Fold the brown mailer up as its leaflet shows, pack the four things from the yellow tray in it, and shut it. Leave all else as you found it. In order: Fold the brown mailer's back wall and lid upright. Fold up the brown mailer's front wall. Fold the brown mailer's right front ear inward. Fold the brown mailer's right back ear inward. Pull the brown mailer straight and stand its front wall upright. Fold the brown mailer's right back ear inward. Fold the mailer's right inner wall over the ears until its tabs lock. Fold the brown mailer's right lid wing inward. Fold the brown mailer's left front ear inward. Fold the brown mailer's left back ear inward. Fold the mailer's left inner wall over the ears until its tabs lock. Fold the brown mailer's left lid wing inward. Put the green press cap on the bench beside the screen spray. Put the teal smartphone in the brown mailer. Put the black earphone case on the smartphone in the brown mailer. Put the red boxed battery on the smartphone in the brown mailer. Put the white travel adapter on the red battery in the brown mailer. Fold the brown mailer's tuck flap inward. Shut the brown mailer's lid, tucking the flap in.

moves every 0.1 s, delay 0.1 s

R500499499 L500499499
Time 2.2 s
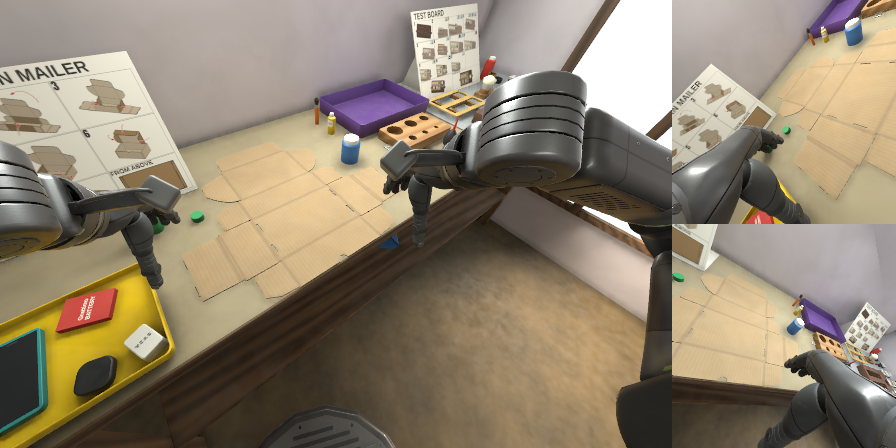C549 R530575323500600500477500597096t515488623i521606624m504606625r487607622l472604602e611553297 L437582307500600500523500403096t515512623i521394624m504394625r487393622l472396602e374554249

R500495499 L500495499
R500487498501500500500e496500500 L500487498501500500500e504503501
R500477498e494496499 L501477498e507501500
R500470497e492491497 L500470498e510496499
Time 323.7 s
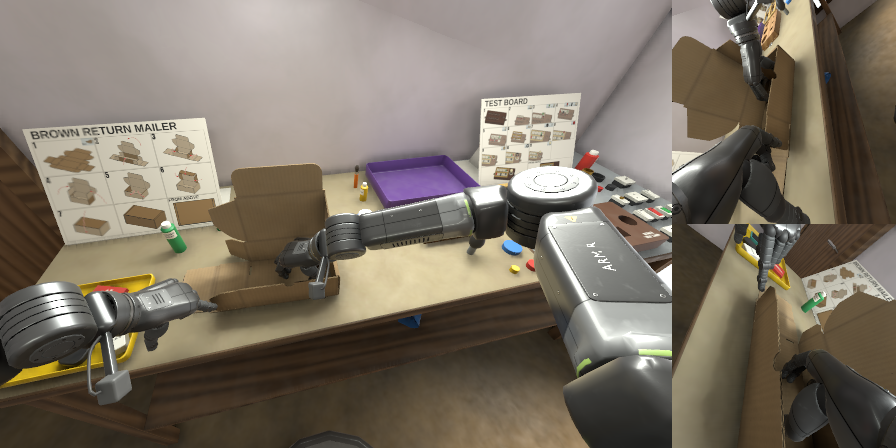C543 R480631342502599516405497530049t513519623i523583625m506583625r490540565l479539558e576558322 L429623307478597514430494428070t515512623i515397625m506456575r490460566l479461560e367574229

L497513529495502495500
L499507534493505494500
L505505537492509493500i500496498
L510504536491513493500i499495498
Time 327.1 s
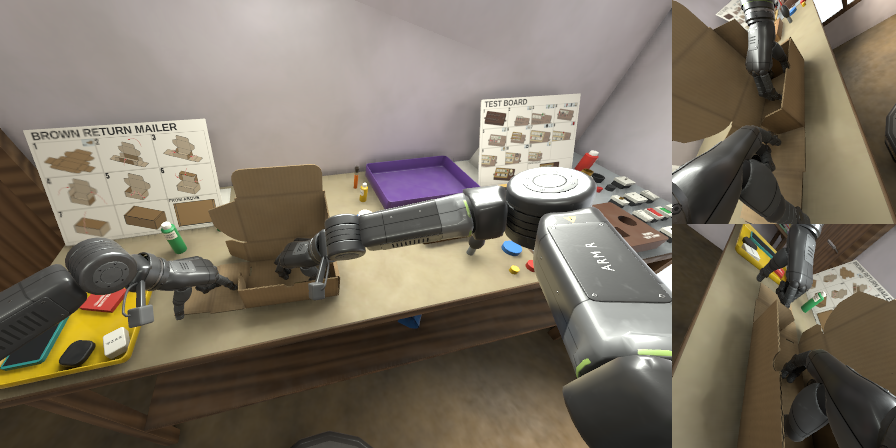C543 R480631342502599516405497530049t514519623i523583625m506583625r490540565l479539558e576558322 L430630325492600501424495436072t515512623i515394624m506456575r490460566l479461560e373580246

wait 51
L493490515495495496500
L484480530491490491500
L478472541489487488500
L479473541488487488500
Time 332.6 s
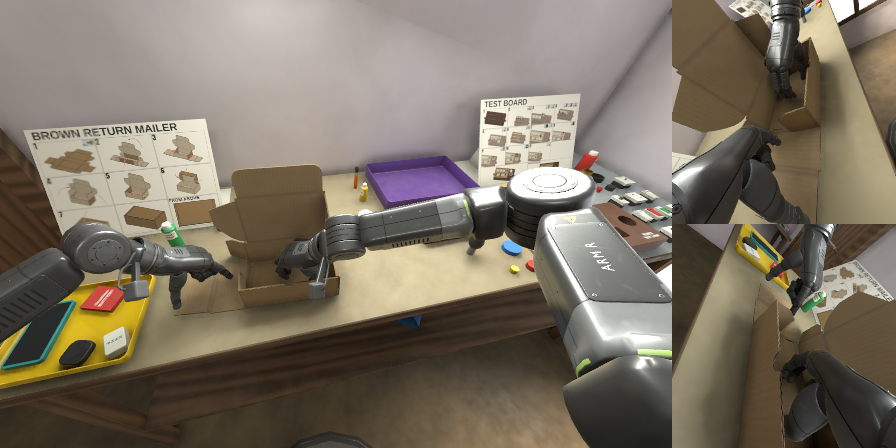C543 R480631342502599516405497530049t514519623i523583625m506583625r490540565l479539558e576558322 L426624333502600492430495429072t515512623i515394624m506456575r490460566l479461560e375579251

L483475539489487488500
L489478537489487488500
L495483534489486489500
L501486532490486489500e517492528
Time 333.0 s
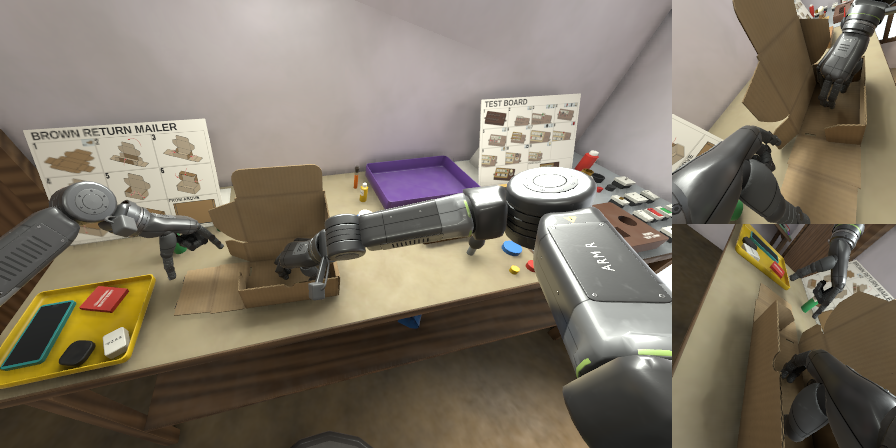C543 R480631342502599516405497530049t514519623i523583625m506583625r490540565l479539558e576558322 L421616345518596480441495420072t515512623i515394624m506456575r490460566l479461560e379577260

L507498526492488491500
L511512521494491494500
L516529514496495497500
L518539506
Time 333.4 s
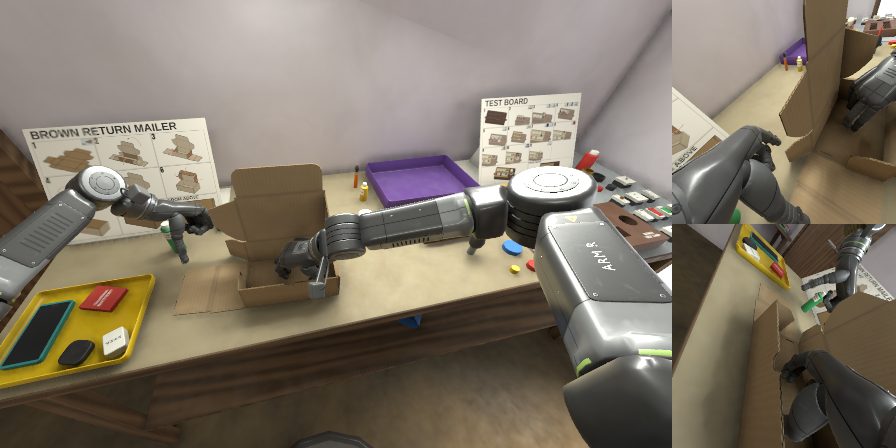C543 R480631341502599516405497530049t514519623i523582625m506583625r490540565l479539558e576558322 L424617354532591474452492412072t515512623i515394624m506456575r490460566l479461560e386576269

L510533496
L498519489
L489506484502501501500
L489503481502502502500
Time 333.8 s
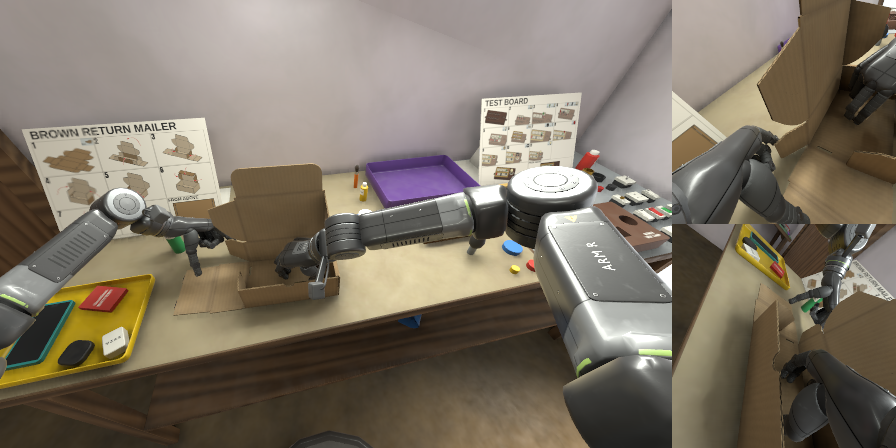C544 R480631341502599516405497530049t514519623i523582625m506583625r490540565l479539558e576558322 L427627352532591473453491412072t515512623i515394624m506456575r490460566l479461560e388581269

L491501480502504503500
L493501479501506503500
L498501478503509505500
L502502478506512507500
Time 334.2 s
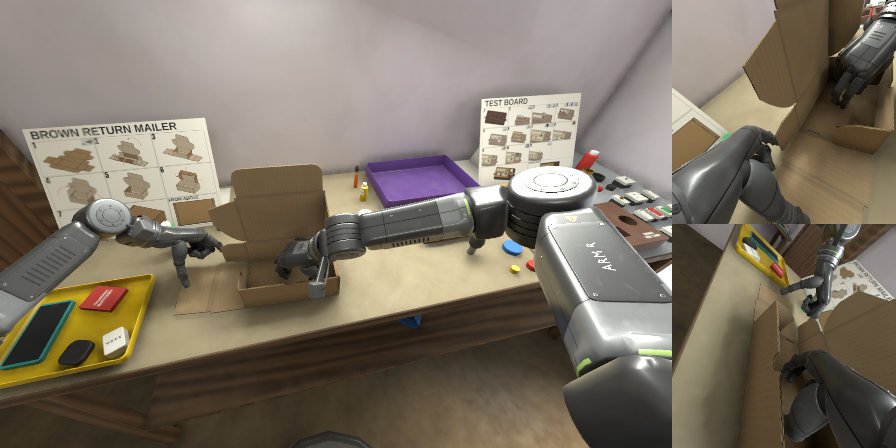C543 R480631342502599516405497530049t514519623i523582625m506583625r490540565l479539558e576558322 L423628344527593474448492415072t515512623i515394623m506456575r490460566l479461560e383582262

L507502481509513509500e488496484
L509501485511513510500
L512500488511513511500i500501500
L515500490511513512500
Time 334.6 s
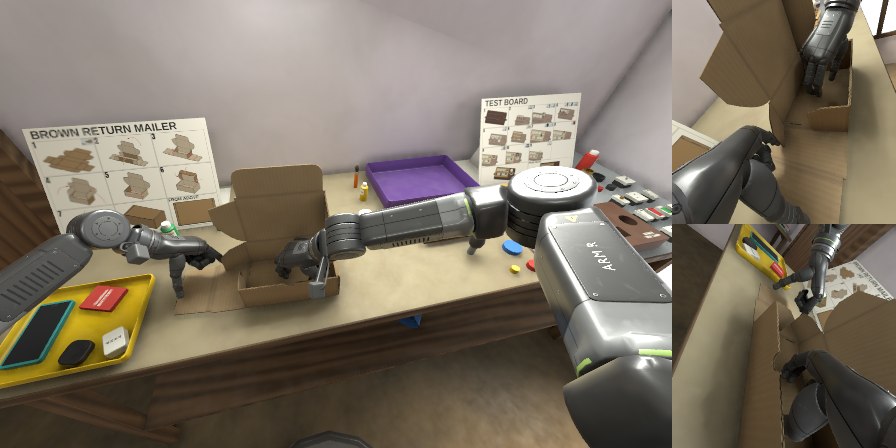C543 R480631342502599516404497530049t514519623i523582625m506583625r490540565l479539558e576558322 L424629338512598483435495424072t515512623i515394623m506456575r490460566l479461560e378581256

L518500493511514512500
L521500496511514511500
L524501499512514510500
L526502503512512510500
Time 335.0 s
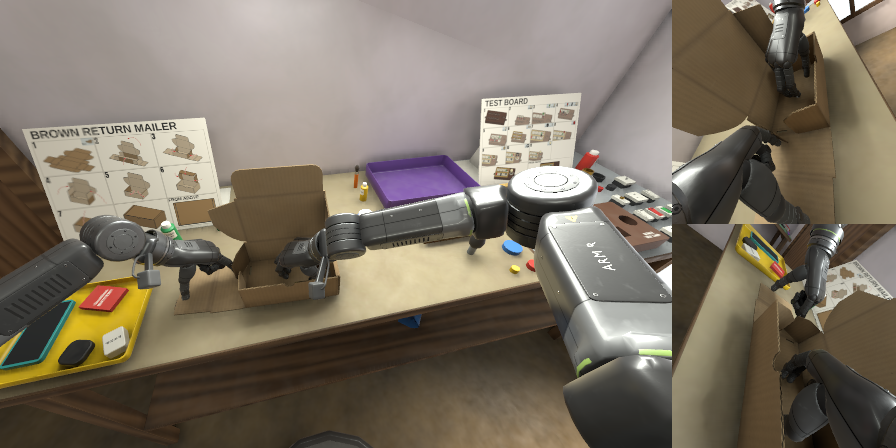C543 R480631342502599516405497530049t514519623i523582625m506583625r490540565l479539558e576558322 L430629335495600497424495436071t515512623i515395624m506456575r490460566l479461560e377580255

L527502507511509509500i501501500
L526502512510505508500i501502500
L523502514510501507500i501502501
L521501514509498507500i501502501
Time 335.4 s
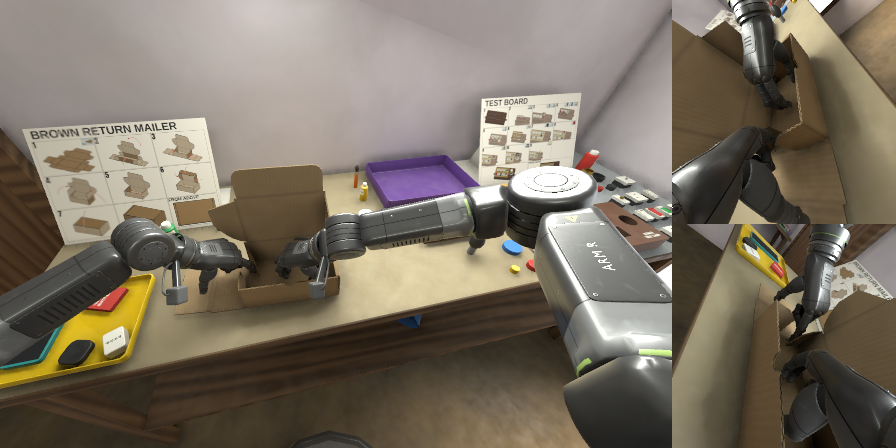C543 R480631342502599516405497530049t514519623i523583625m506583625r490540565l479539558e576558322 L440630340483597515418494443069t515512623i515399624m506456575r490460566l479461560e381582259

L518501513509494507500i501502501
L515501512509492507500i501502500
L510501509507494504500i500501500
L503500504502498501500i499500500
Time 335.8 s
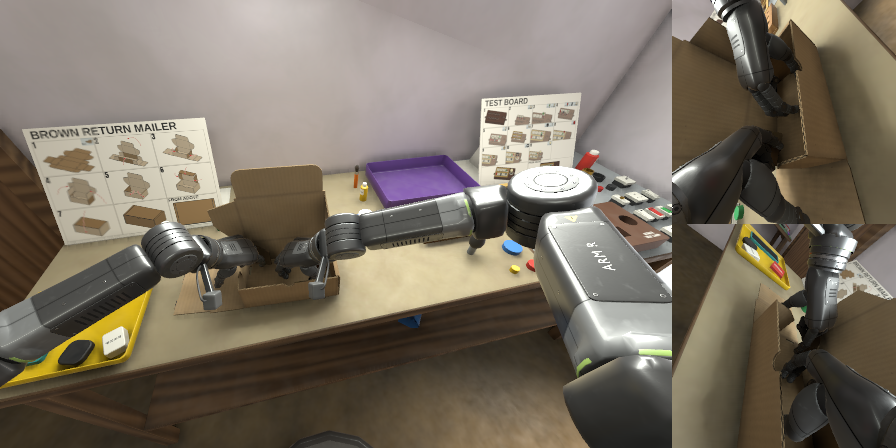C543 R480631342502599516404497530049t514519623i523583625m506583625r490540565l479539558e576558322 L445630344474594523423494437067t515512623i517404626m506456575r490460566l479461560e384584263

L494500495496504497500i499500500
L486500489491508494500
L478499485488507491500i499501500
L473499484487503490500e484488483
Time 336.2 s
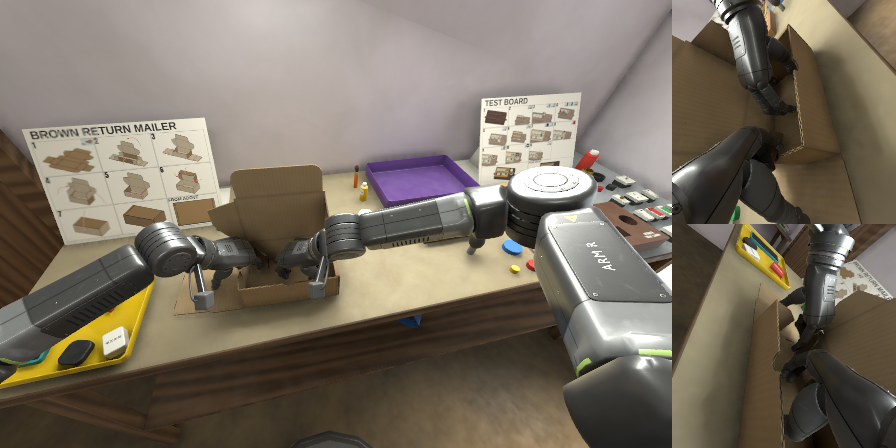C543 R480631342502599516405497530049t514519623i523583625m506583625r490540565l479539558e576558322 L443630341479596519419494441067t515512623i516404626m506456575r490460566l479461560e383584261

L472499487487497490500i500499500
L473499492487493491500t500495502i500497501
L477499496489491491500t500500501i500491499
L481498498491492492500t500496501i500496499
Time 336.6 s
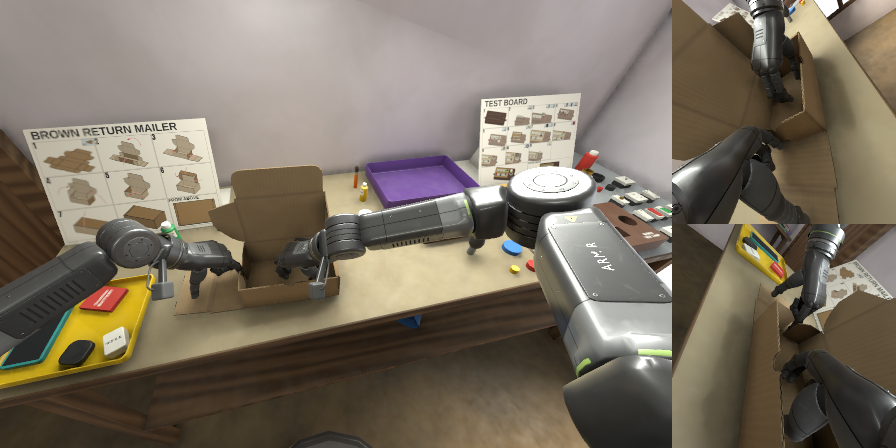C543 R480631342502599516405497530049t514519623i523583625m506583625r490540565l479539558e576558322 L432630336493600500422495438067t515510624i515401625m506456575r490460566l479461560e377580255

L488498499495495495500t500499500i500497499
L493497500499499498500t500496501i500502501
L497497500
L498496501502502500500t500497501i500504501
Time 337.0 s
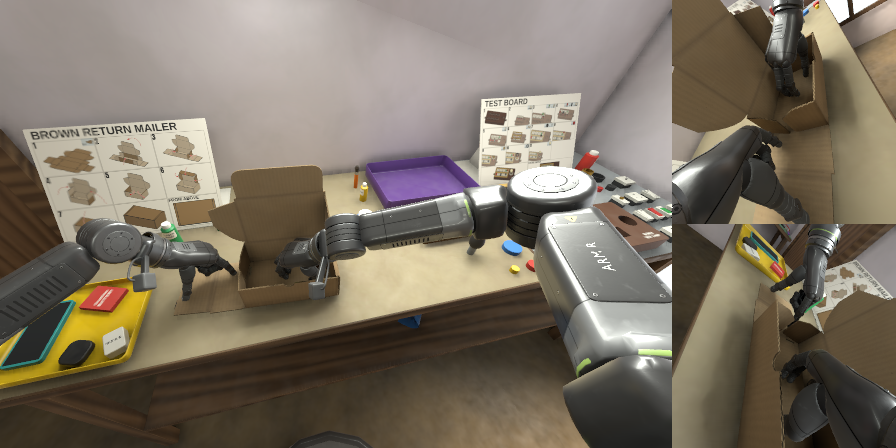C543 R480631342502599516404497530049t514519623i523583625m506583625r490540565l479539558e576558322 L428630335498600496424496435066t515508624i515398625m506456575r490460566l479461560e377580254

L498496501502502499500i500505501
L498496501503502499500t500489502i500513502m500500497r500499498l500500498
L498497500502502499500t500498499i500502499m500501500r500499500l500500499
L498496500502502500500t500499499i500501499
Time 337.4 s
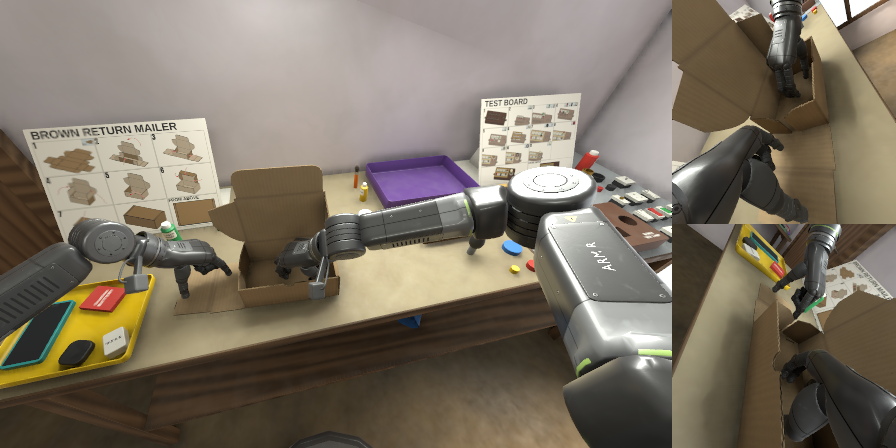C543 R480631342502599516405497530049t514519623i523583625m506583625r490540565l479539558e576558322 L427628335499600500422500437052t515500626i515409627m506456573r490460565l479461559e376580252

L498496500502502499500t500502498i500498498m500500501r500500501l500500501
L498496500502502499500t500497499i500503499
L498497500502502499500t500495500i500504499
L498497500502502500500t500495499i500505495
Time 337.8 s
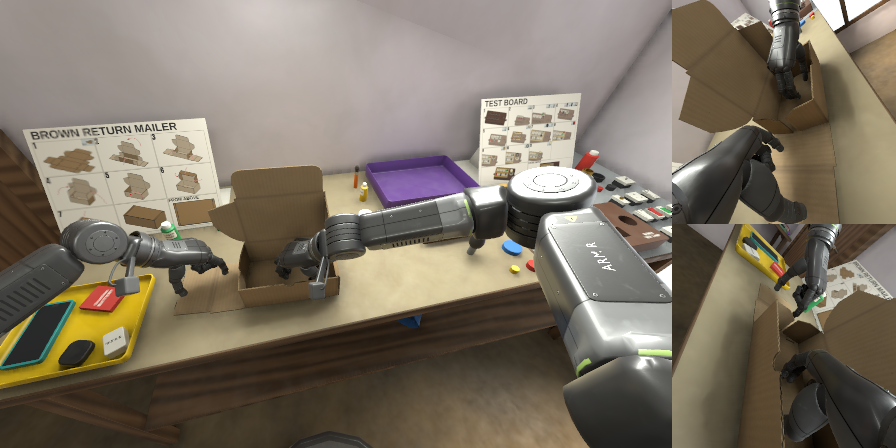C543 R480631342502599516405497530049t514519623i523583625m506583625r490540565l479539558e576558322 L426627335501600503421502439051t515499624i515410625m506456574r490460566l479461560e375580250

L498497500502502500500t500493496i500505497
L497496500502502499500t500488500i500510499m500500498r500500498l500500499
L497496501502502499500t500501500i500501497m500500501r500500499l501500500
L498497501502502499500t500500496i500502492m500500501r499500500
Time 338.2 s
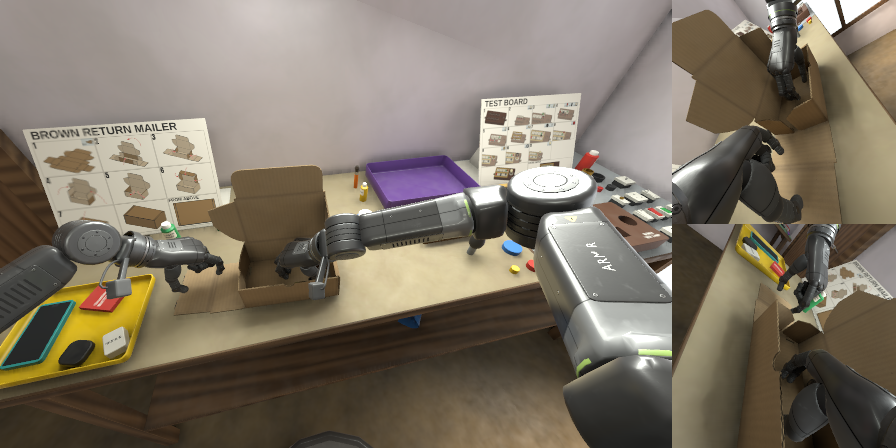C543 R480631342502599516405497530049t514519623i523583625m506583625r490540565l479539558e576558322 L424625335502600506419505441038t515490623i516418622m506456573r490460565l479461559e374579249

L499497501502502499500t500501493r500500501l500500501
L498497500502502499500t499496489i499502492
L498496500503501500500t499496492i500504493
L498496500502501500500t500495492i500503495
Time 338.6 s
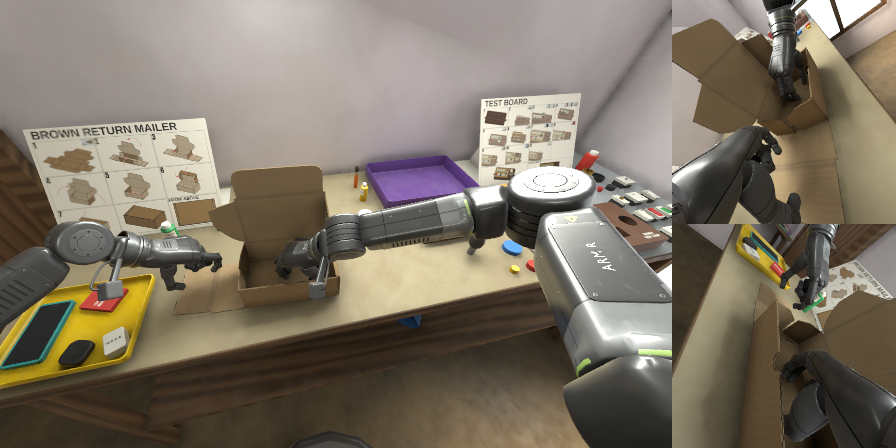C543 R480631342502599516405497530049t514519623i523583625m506583625r490540565l479539558e576558322 L424624335503600508418507443037t515490615i515419612m506456575r490460566l478461560e374579248

L499497501501501500500t500496499i500503499m500500499l500500499
Lt501490498i501508498m500500497r500500497l501500497
Lt500500501i500501500m500501500r499500500l501500500
L501500501t501496499i501504498m500500499r500500499l501500499
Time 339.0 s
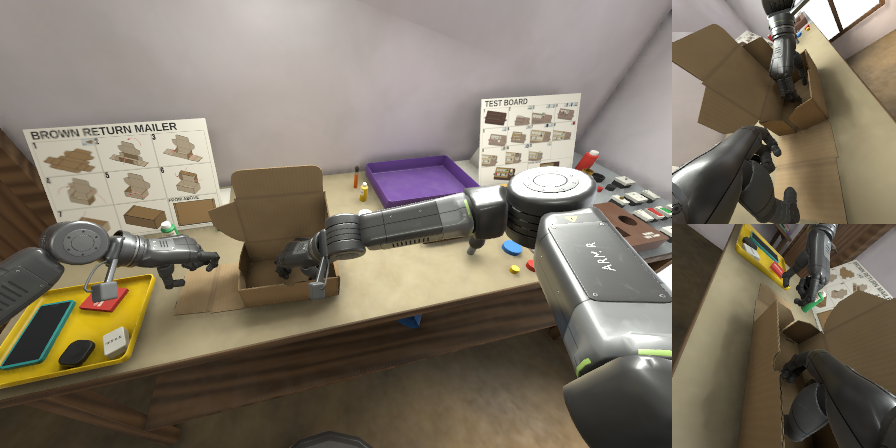C543 R480631342502599516405497530049t514519623i523583625m506583625r490540565l479539558e576558322 L423624335503599510417508444026t515482611i516425608m506456573r490460565l479461558e373579247

Lt500504497i499495500m500500502r500500502l500500502
L496503501500503499500l500500501
L488507502499507499500m500500501r500500501
L481511503499510498500
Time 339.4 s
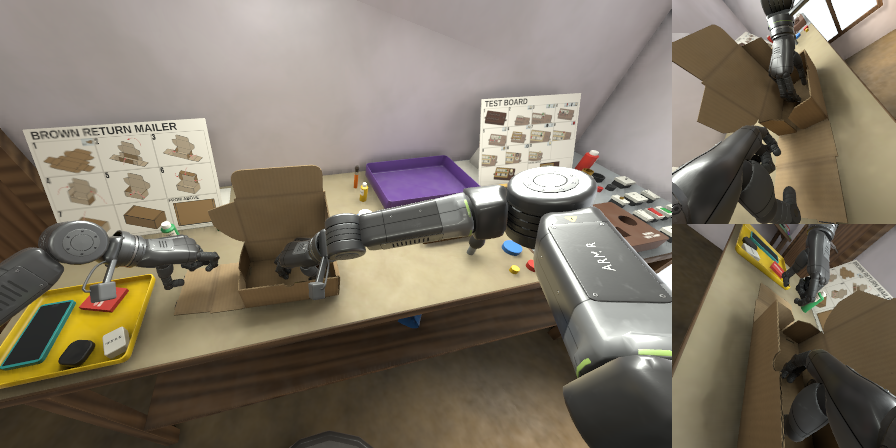C543 R480631342502599516405497530049t514519623i523583625m506583625r490540565l479539558e576558322 L422624335504599510416509446030t516484608i516422608m506456574r490460566l479461560e373579247

L478512503499511498500
L482516502499509498500
L489521502499506499500
L496522501
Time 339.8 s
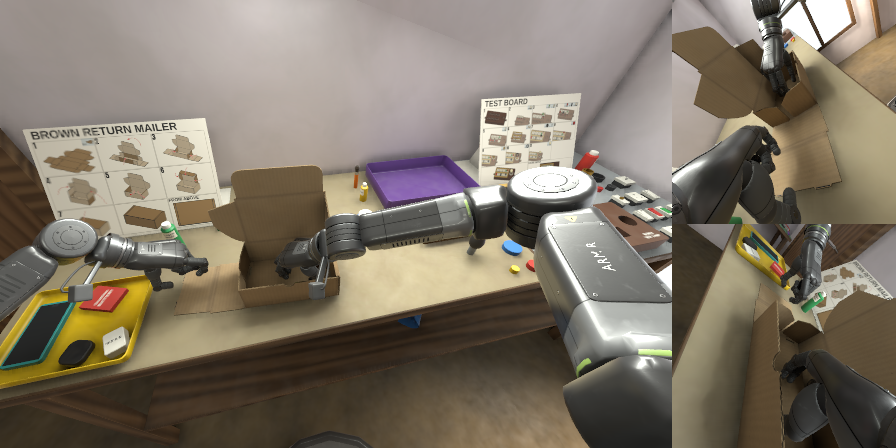C543 R480631342502599516405497530049t514519623i523582625m506583625r490540565l479539558e576558322 L415630335508599508410510457031t515485607i516421608m506456574r490460566l479461560e375582249

L500518501
L502511501
L505505501
L506501501
